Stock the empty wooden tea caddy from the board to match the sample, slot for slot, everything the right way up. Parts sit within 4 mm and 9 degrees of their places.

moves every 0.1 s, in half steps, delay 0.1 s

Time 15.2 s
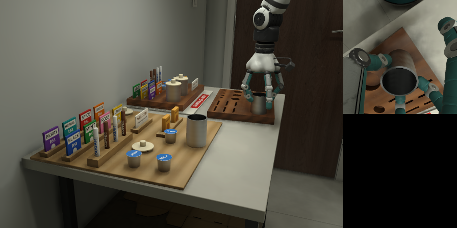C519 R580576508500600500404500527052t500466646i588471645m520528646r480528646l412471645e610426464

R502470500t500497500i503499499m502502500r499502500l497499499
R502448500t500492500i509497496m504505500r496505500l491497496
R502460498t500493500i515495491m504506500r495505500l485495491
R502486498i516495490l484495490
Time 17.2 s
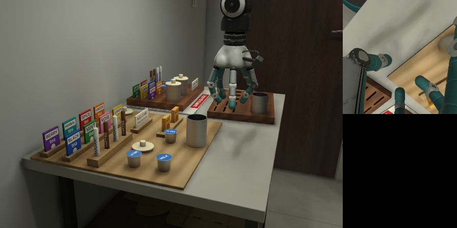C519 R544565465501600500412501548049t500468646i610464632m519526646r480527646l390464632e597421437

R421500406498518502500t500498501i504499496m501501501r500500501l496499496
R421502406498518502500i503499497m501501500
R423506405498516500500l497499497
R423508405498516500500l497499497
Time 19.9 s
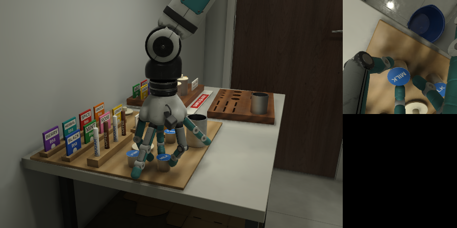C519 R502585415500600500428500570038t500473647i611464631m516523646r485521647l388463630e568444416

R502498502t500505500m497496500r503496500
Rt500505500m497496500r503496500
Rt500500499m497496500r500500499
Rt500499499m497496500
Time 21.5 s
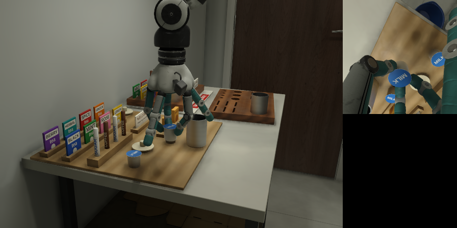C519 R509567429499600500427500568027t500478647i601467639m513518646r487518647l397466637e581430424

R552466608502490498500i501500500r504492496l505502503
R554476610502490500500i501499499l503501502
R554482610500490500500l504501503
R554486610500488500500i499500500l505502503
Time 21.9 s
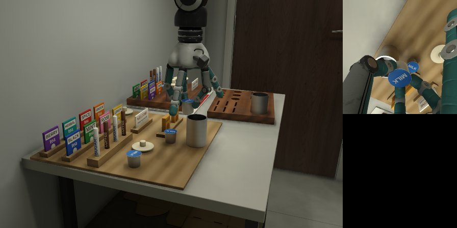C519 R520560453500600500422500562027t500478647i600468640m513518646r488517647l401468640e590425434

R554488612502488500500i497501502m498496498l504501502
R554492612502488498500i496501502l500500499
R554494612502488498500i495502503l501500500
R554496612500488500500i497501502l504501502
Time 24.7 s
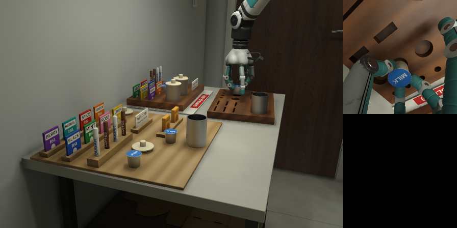C519 R571580560500600500404500530027t500478647i589471645m513517646r488517647l411471645e606454488

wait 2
R502500498
R502502498500500498500
R502504498502500496500
R500508498
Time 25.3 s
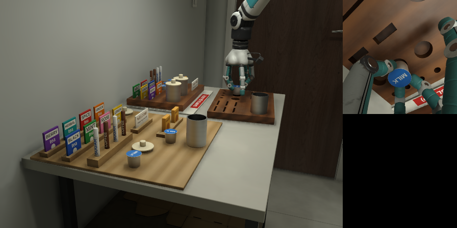C519 R571580560501600500405501530027t500478647i589471645m513517646r487517647l411471645e606454488

R502510498
R502508498
R502508498
R500510498
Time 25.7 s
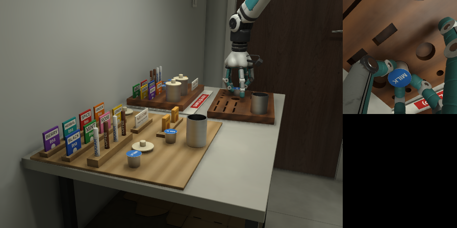C519 R571583560502600501404502530027t500478647i589471645m513517646r487517647l411471645e605456489

R500510498
R502508498
hold
hold
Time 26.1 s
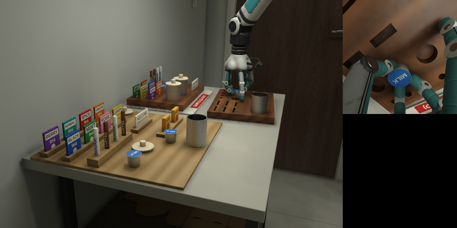C519 R571585560502600501404502530027t500478647i589471645m513517646r487517647l411471645e605457489

hold
R500498498t500504498m499498499r502495498
R500500498t500501500m500499500r500499500
R500498498t500499500m500501500r500501500
R502496498m501501500r499501500
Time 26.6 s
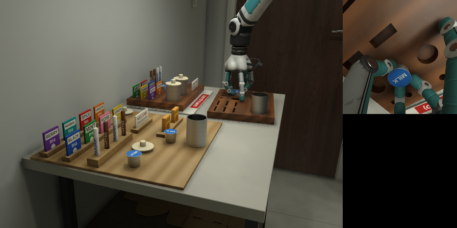C519 R571585560502600501404502530029t500477648i589471645m513518647r487518647l411471645e605457489

Rt500499500m501501500
Rm501501500r499501500
Rt500495500i502499499m503504500r497504500l498499499
Rt500493499i511496494m504506500r496506500l488496493
Rt500494499i513496492m503505500l487496492
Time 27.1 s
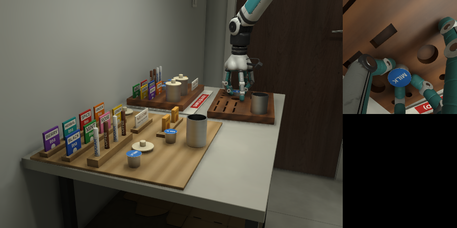C519 R571585561502600501404502530037t500472647i591470644m516521647r485521647l409470644e605457489

R500490498t500501499i516495490m499500500r500500499l487496492
R500468498t500500499i512496492m501501500r499501500l488496492
R495450486t500497500m502503500r498503500l491497493
R477442458500506500500i507498495m503504500r497504500l492497493
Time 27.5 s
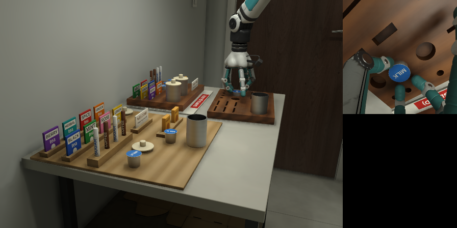C519 R571579560502600501404501530042t500471646i607465634m517524647r483524647l392465633e606453487

R459446429500512500500i505498496
R445458410500516500500l498499498
R440472398498518500500
R438480394498522500500i501500499
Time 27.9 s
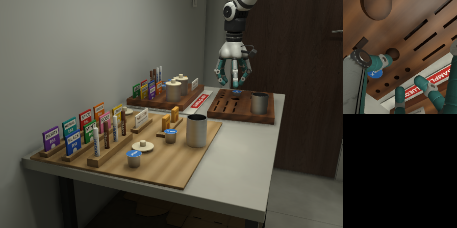C519 R559570541502600500408501540049t500467647i612463630m519527647r481527647l392465634e601442476

R438486394500526500500
R438488394500528502500
R438490392498528502500
R438494394498530500500l496499497
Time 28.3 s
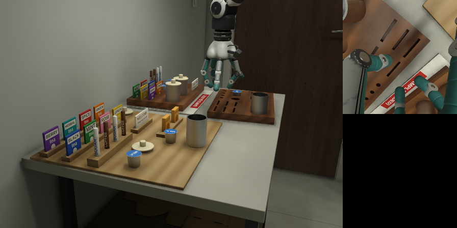C519 R545568518501600500419501558050t500467647i611464631m519527647r481527647l393465634e596435464

R438496394498532500500
R436496394500532502500
R436496394500532502500l497499497
R438498394498534502500
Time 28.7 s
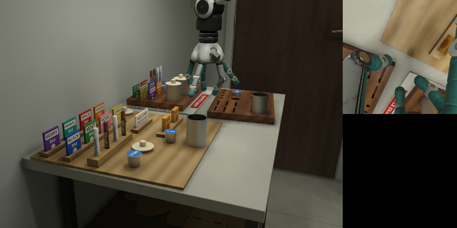C519 R531567495501600500435500576050t500467647i611464631m519527647r481527647l389464631e589433453

R438498396498534502500
R438498396500534500500
R438498396500532500500
R438498396498532502500
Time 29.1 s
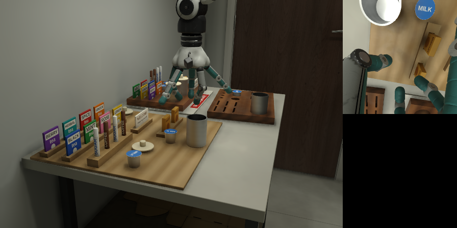C519 R516567471501600501457500590050t500467647i611464631m519527647r481527647l388464629e583433443

R438498396498532502500
R438498396498530502500
R438498394500528502500
R438498396500526500500
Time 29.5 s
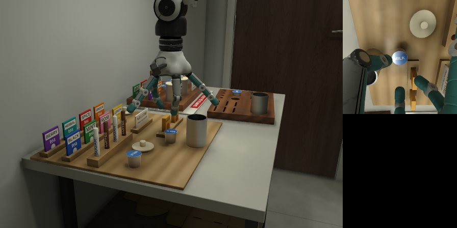C519 R502567448500600500479500598050t500467647i611464631m519527647r481527647l388464629e576436432

R438498396498524500500
R438502398498522502500
R443512406500518502500
R456532427500512502500
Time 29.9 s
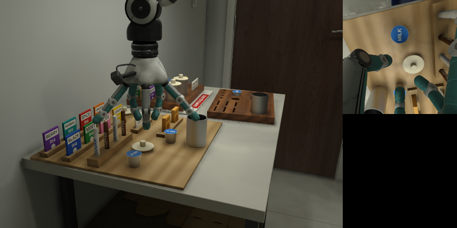C519 R488569425501600501495499600050t500467647i611464631m519527647r481527647l388463629e569444421

R472546454498508502500
R488544479
R498532494
R502514500
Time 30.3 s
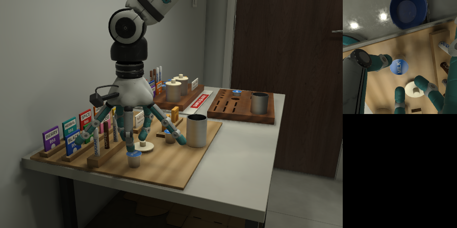C519 R484578419500600500499500600050t500467647i611464631m519527647r481527647l388463629e564451418

hold
R504498502500500500500
hold
R502504502t500503500m498498500r501498500
R504520504t500505500m497496500r503496500
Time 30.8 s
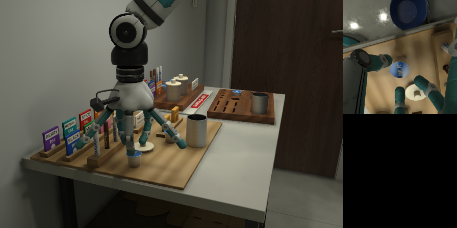C519 R484579419500600500499500600049t500467647i611464631m519527647r481527647l388463629e563452418

R504534506t500505500m497496500
R504528504t500505500m497496500r503496500
R502516502t500505500m497496500r503496500
R502504500t500505500m497496500r503496500
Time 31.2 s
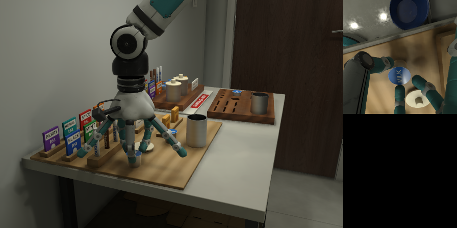C519 R484585419500600500499500600039t500473647i611464631m516522647r484523647l388463629e561455419

Rt500505500m497496500r503496500
Rt500505500m497495500r503496500
Rt500505500m497495500r503496500
R502498502t500501499m499499499r501499499
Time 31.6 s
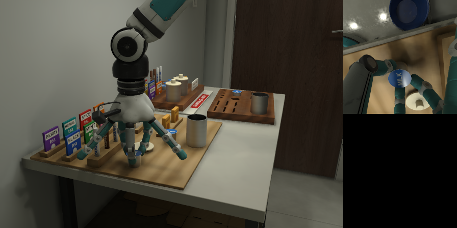C519 R484586419500600500499500600029t500478647i611464631m513518648r486519647l388463629e561455419

Rt500504498i501500499m498497498r502497498l501500501
Rt500508495i497501503m496495496r504495496l506502505
Rt500508496i494502505r504495497
Ri492502506l506502505
Ri493502505l506502505
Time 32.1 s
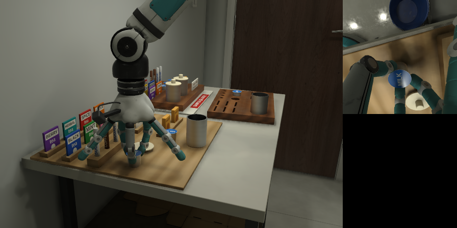C519 R484586419500600500499500600027t500479646i607465635m513518646r487519646l392465634e561455419

Ri496501503l506502505
Rl506502504
R504498504l506502504
Rl506502504
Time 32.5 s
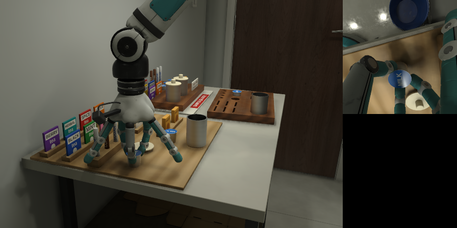C519 R484586419500600500499500600027t500479646i599468641m513518646r487519646l399467639e561455419

Ri501500499r503494497l507502504
hold
hold
R504476504500498500500l504502502
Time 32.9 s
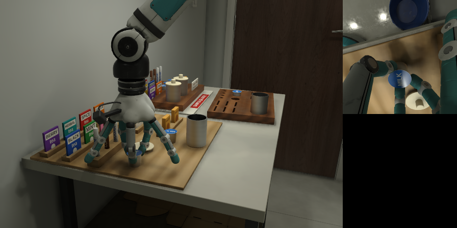C519 R485586420500600500499500600027t500479646i597469642m513518646r487518646l406469643e561455419

R509452511500496500500
R522436532500486500500r504495498l504501502
R538432557500474500500
R552440578500460500500
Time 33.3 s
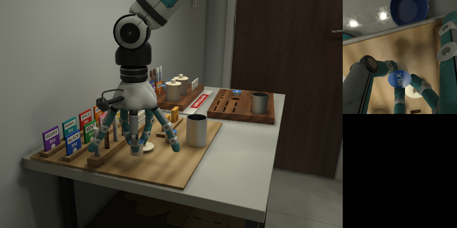C519 R488576424500600500491500600027t500479646i596469643m513518646r486518647l410471645e568445422

R561454590500448500500
R565466597500438500500
R566474599500432500500
R565482597500426498500
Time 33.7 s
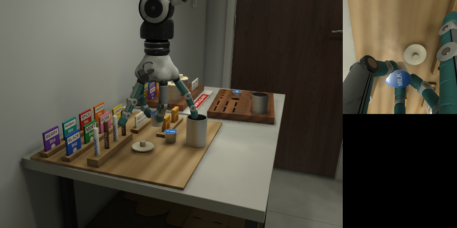C519 R501566444499600500451500587027t500479646i596469643m513518646r487518647l411471645e577435431

R563486596502422498500
R561490594502420500500
R561492592500418500500
R559494590500418500500
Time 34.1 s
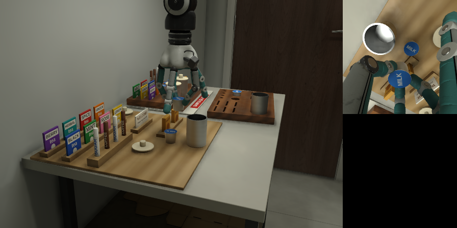C519 R514564465500600500411500545027t500479646i596469643m513518646r487518647l411471645e585430440

R559496588500418500500
R559496586502416500500
R559498586502416500500
R559498586502416500500
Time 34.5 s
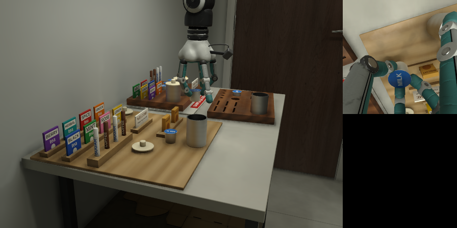C519 R527563485499600500401499484027t500479646i596469643m513518646r487518647l411471645e591429449

R559500588502418500500
R559502588502420498500
R557502586500420498500
R559504588500420500500
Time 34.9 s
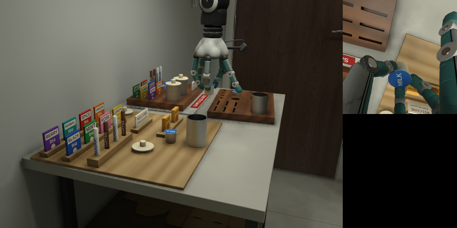C519 R540564504500600500429500430027t500479646i596469643m513518646r487518647l411471645e596430458

R561506592502422500500
R565510595502424500500
R565512597500426500500
R563520598500434500500
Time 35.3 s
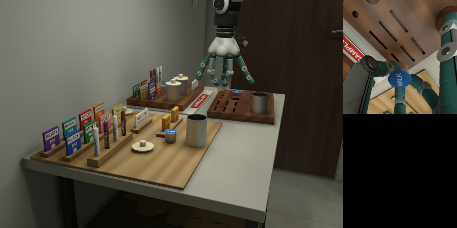C519 R553566525500600500480500402027t500479646i596469643m513518646r487518647l411471645e601435469

R561526594502442500500
R554534580502454500500t500506498r504494497
R543540561502468500500
R527540536502480500500
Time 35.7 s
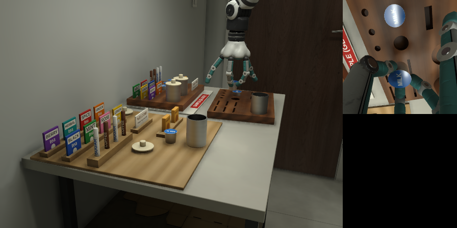C519 R565573544500600499519499402027t500479647i596469643m513518646r487518647l411471645e604444480

R513536515
R504522504
hold
hold
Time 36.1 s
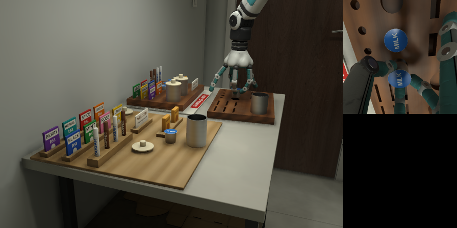C519 R568580548500600500525500403027t500479647i596469643m513518646r487518647l411471645e604447483

hold
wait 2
R500498496
hold
hold
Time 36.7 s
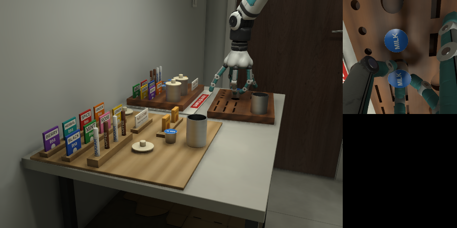C519 R568580548500600500525500403027t500479647i596469643m513518646r487518647l411471645e604447483

hold
R502500498500498502500
R504504498500498504500
R504506498
R502508500500500502500
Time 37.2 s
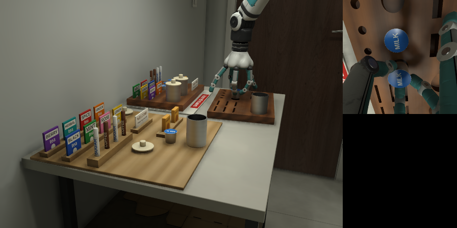C519 R568581548499600500526500403027t500479647i596469643m513518646r487518647l411471645e605447483

R500508500
R502510498
R502510496
R502510498
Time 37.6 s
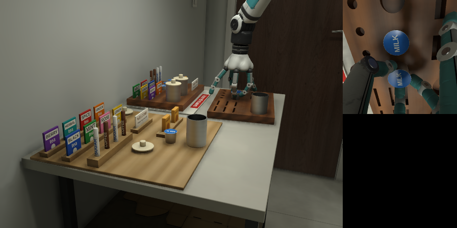C519 R568583548498600500526501403027t500479647i596469643m513518646r487518647l411471645e604449484

R500508498
R500506498t500507496m497496498
R502502498
hold
